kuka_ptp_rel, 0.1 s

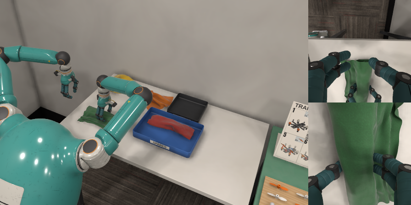R joints 138 47 -98 98 111 -75 -100, 490 -23 24, -4 0 -100, -99 9 4, 46, tips 0 -34 145, 12 29 147, -12 29 147. L joints 152 77 -100 116 -67 83 65, 466 170 136, 9 -1 -100, 100 -3 9, 32, tips 0 25 146, 12 -24 147, -12 -24 147. Torso joints 319. Base. Camera -546 -745 1163, 71 29 -64, 42 -91 5

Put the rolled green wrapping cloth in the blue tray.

R: PTP_REL {A1 0.08, A2 0.04, A3 0.10, A4 -0.01, A5 0.08, A6 -0.14, A7 -0.01}
R: GRIP(31.7)
